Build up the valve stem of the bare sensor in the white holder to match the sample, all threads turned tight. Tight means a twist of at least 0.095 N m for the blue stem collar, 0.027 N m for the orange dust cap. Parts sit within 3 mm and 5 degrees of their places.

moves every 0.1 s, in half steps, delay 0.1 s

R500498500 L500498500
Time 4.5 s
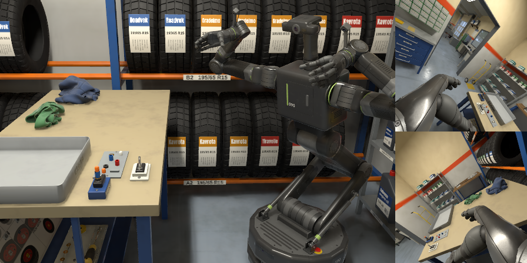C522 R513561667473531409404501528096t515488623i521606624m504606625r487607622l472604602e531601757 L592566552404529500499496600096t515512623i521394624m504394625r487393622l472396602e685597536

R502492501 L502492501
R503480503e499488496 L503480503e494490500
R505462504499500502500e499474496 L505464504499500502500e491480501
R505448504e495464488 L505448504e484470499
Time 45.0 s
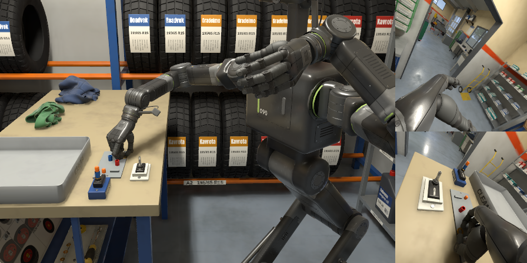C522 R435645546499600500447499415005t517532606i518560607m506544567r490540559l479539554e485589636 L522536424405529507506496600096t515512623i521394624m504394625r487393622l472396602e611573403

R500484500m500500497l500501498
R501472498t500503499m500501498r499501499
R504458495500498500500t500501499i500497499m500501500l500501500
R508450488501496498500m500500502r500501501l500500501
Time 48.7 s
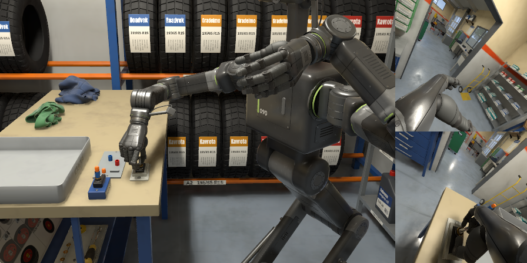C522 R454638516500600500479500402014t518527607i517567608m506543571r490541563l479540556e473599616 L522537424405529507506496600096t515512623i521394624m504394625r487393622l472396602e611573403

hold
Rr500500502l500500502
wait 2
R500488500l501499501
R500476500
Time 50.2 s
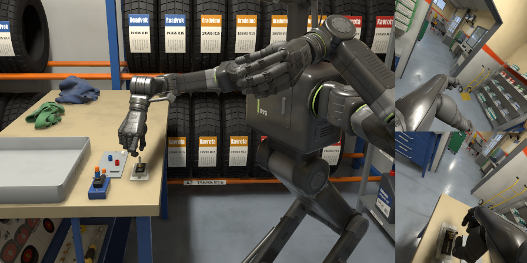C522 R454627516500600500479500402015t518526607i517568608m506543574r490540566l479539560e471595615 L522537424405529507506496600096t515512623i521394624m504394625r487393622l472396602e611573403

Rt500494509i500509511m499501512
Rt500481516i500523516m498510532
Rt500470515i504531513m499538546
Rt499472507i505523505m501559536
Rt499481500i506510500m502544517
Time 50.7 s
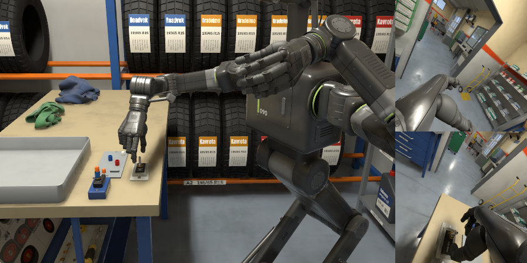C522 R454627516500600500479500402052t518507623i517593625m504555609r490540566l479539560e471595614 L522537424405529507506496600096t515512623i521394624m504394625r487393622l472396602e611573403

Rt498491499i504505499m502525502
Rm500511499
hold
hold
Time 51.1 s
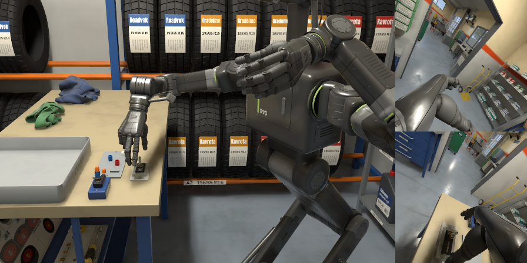C522 R454627516500600500479500402096t516488623i524605625m506603625r490540566l479539560e471595614 L522537424405529507506496600096t515512623i521394624m504394625r487393622l472396602e611573403

hold
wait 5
R499488502t500510501i500494500m500494500
R496478505t500516501i500489500m500488500e497486503
R480472519500496500500t499515501i500488500m500487500e500480513
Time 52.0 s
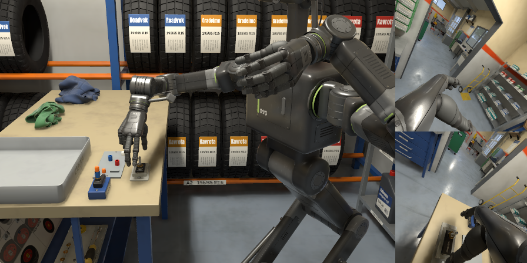C522 R454626516500600500479500402096t516490624i524603625m506605625r490540566l479539560e471595614 L522537424405529507506496600096t515512623i521394624m504394625r487393622l472396602e611573403

R460474534500490500500t499513500i500488500m500487500
R435484553500484500500t500513500i500487500m500488500
R418498569500480500500t500514500i500487500m500488500
R409508577500480500500t500512500i500488500m500488500
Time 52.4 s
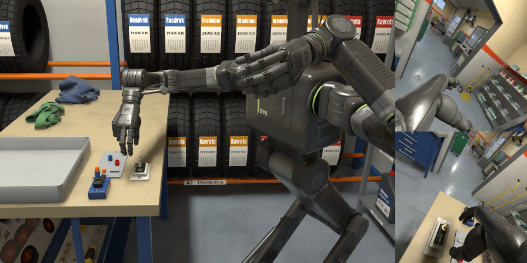C522 R447621522500600500485500401062t515510624i524586625m506588625r490540566l479539560e472592618 L522537424405529507506496600096t515512623i521394624m504394625r487393622l472396602e611573403

R411514577498480499500t500510500i500488500m500488500
R426524563500482500500t500509500i500489500m500488500
R445530548500486500500t500502500i500495500m500494500
R470530524t500503500i500497500m500495500
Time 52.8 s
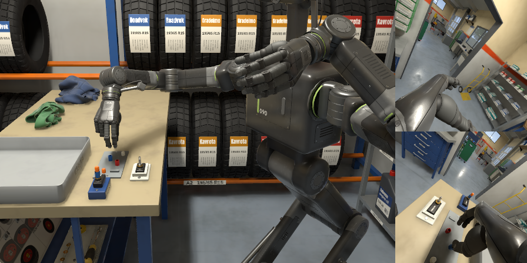C522 R429625537500600500499500400033t515523624i524570625m506572625r490540566l479539560e473592620 L522537424405529507506496600096t515512623i521394624m504394625r487393622l472396602e611573403

R488526511m500499500
R499516502t501507498i500496499m500497499r500501498l500501498
Rt500501500i500499500m501500500r500501500l500501500
Rt500504499i500498500m500498500r500500499l500500499
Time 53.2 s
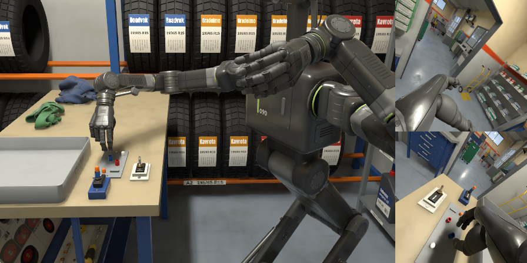C522 R425630540501600500502500400025t515527624i524566625m506568625r490540565l479539559e474593620 L522537424405529507506496600096t515512623i521394624m504394625r487393622l472396602e611573403

Rt500498501i500501501m500499501r500500501l500499501
hold
Rr500500501
Rt500499500
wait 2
R500506500
R500518500
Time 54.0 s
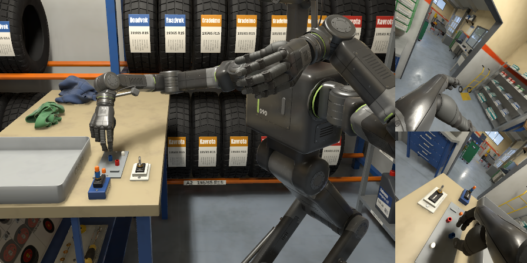C522 R425630540500600500502500400025t515527624i524566626m506567626r490540566l479539559e474593620 L522537424405529507506496600096t515512623i521394624m504394625r487393622l472396602e611573403

R500530500
R500536500
R502532501
R503526499
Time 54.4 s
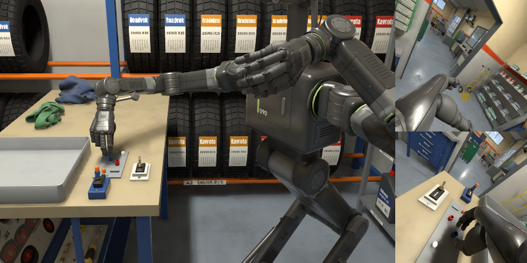C522 R425635540500600500502500400025t515527624i524566626m506567626r490540566l479539559e474595620 L522537424405529507506496600096t515512623i521394624m504394625r487393622l472396602e611573403

R501516498
R500510500
hold
R502500501
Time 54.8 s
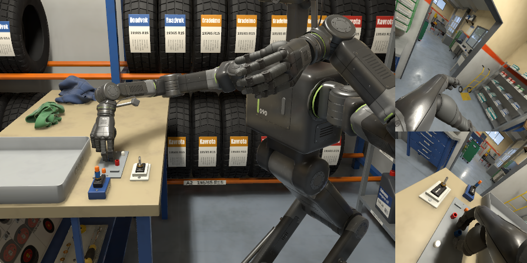C522 R425640540500600500502500400025t515527624i524566626m506567626r490540566l479539559e474597619 L522537424405529507506496600096t515512623i521394624m504394625r487393622l472396602e611573403

hold
Rt500505500i500494500m500494500
hold
Rt500505500i500493499m500494499
Rt500504500i500493499m500494499
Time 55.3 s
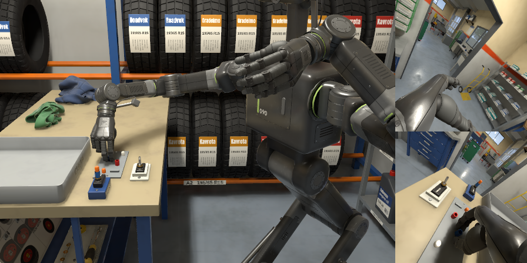C522 R425640540500600500502500400017t515530624i524562626m506562626r490540566l479539559e475597620 L522537424405529507506496600096t515512623i521394624m504394625r487393622l472396602e611573403

Rt500504500i500494500m500495500
Rt500504500i500496500m500496500
Rt500499500i500496500m500501500
Rt500505499i499498499m500498499
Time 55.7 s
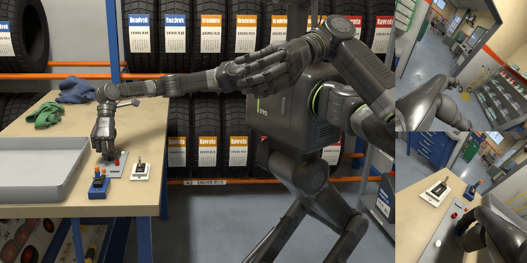C522 R425640540500600500502500400008t515533625i524556626m506557626r490540566l479539559e475597620 L522537424405529507506496600096t515512623i521394624m504394625r487393622l472396602e611573403

Rt500509497i499497498m500496498r500500497l500501498
Rl501500497
Rt501509497i499496499m500495498r500500497l501501497
Rt501508498r500500497l501501497
